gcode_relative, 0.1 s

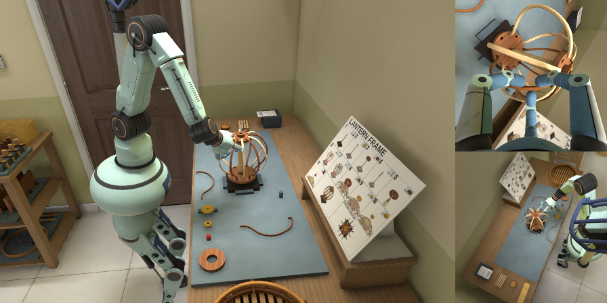R 377 -67 236, 42 60 -68, 72 24 65, 21, tips 0 -18 132, 15 7 132, -19 11 132. Base. Camera 310 -1094 851, 4 85 -52, 100 -7 -5

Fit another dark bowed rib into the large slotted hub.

G91 G1 X0.0 Y0.0 Z0.0 A0.0 B0.0 C0.0 S22.8
